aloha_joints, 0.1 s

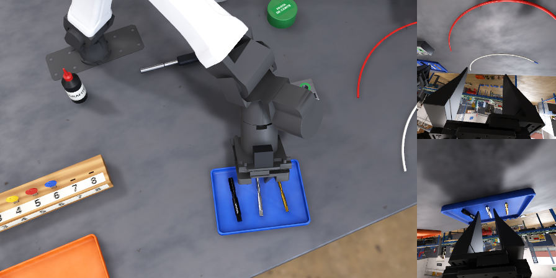R joints 31 24 100 33 116 44, 452 -116 24, 53 -19 -83, 32 95 -2, 28. L joints -15 -13 117 54 66 -37, 335 329 127, 45 -30 -84, 46 88 -7, 75. Camera 695 -276 809, -40 13 -91, 39 92 -4
[-0.265, -0.226, 2.034, 0.939, 1.156, -0.644, 1.00, 0.546, 0.425, 1.740, 0.577, 2.021, 0.772, 0.38]

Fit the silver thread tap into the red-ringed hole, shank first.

[-0.265, -0.226, 2.034, 0.939, 1.156, -0.644, 1.00, 0.546, 0.433, 1.749, 0.550, 2.021, 0.772, 0.38]
